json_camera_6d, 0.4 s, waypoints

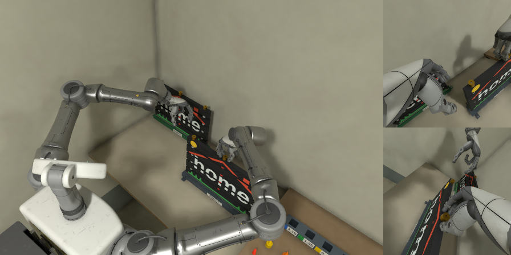R 154 133 1254, -3 74 68, -65 -53 55, 26, tips 15 29 134, 26 72 135, 7 72 135, -11 44 72. L -44 -32 1347, 11 85 51, -81 37 -45, 68, tips 12 -9 134, 26 -93 136, 7 -93 136, -11 -44 71. Base. Camera 1270, 4 -73 -68
{"right": {"position": [0.154, 0.133, 1.254], "rotation": [-0.761, 0.421, -0.494, -0.648, -0.528, 0.548], "gripper": 0.026, "thumb": [0.015, 0.029, 0.134], "index": [0.026, 0.072, 0.135], "middle": [0.007, 0.072, 0.135], "ring": [-0.011, 0.044, 0.072]}, "left": {"position": [-0.044, -0.032, 1.347], "rotation": [0.578, 0.360, -0.732, -0.809, 0.374, -0.455], "gripper": 0.068, "thumb": [0.012, -0.009, 0.134], "index": [0.026, -0.093, 0.136], "middle": [0.007, -0.093, 0.136], "ring": [-0.011, -0.044, 0.071]}, "base": [0.000, 0.000, 0.000]}

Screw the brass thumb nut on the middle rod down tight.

{"right": {"position": [0.152, 0.132, 1.254], "rotation": [0.003, 0.676, -0.737, -0.999, -0.026, -0.028], "gripper": 0.022, "thumb": [0.016, 0.033, 0.134], "index": [0.025, 0.070, 0.136], "middle": [0.007, 0.069, 0.136], "ring": [-0.011, 0.044, 0.071]}, "left": {"position": [-0.045, -0.032, 1.348], "rotation": [0.578, 0.359, -0.733, -0.809, 0.373, -0.455], "gripper": 0.069, "thumb": [0.011, -0.009, 0.134], "index": [0.026, -0.093, 0.136], "middle": [0.007, -0.094, 0.136], "ring": [-0.011, -0.044, 0.070]}, "base": [0.000, 0.000, 0.000]}
